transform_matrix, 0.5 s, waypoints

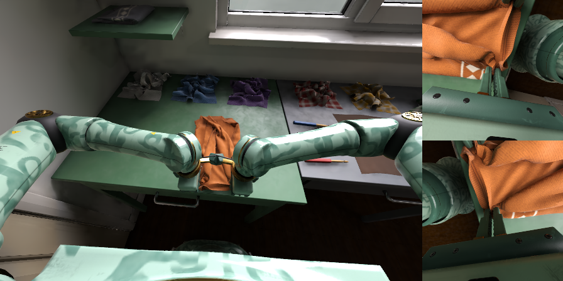R 348 -60 777, 3 10 -99, 100 -1 3, 6. L 350 61 776, 3 -9 -100, -100 1 -3, 6. Base. Head 3 55. Camera 180 4 1263, 57 3 -82, 5 -100 0
right matrix: 0.010 1.000 0.028 0.348 0.995 -0.012 0.101 -0.060 0.101 0.027 -0.995 0.777; gripper: 0.006
left matrix: -0.010 -1.000 0.028 0.350 -0.996 0.008 -0.089 0.061 0.089 -0.029 -0.996 0.776; gripper: 0.006
base: 0.000 0.000 0.000
head: 0.052 0.959

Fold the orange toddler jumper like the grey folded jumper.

right matrix: 0.009 1.000 0.027 0.353 0.996 -0.012 0.093 -0.060 0.093 0.026 -0.995 0.774
left matrix: -0.010 -1.000 0.026 0.355 -0.996 0.007 -0.089 0.061 0.089 -0.027 -0.996 0.774; gripper: 0.007
